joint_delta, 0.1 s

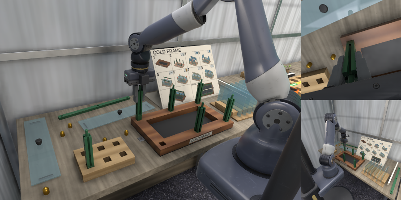R joints -26 36 84 0 60 26, 480 204 131, -1 -1 -100, -1 -100 1, 19. Torso joints 535. Base. Camera -154 569 504, 74 -49 -46, -53 -85 6

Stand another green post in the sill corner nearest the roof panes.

R500512508500479500481 B500500500
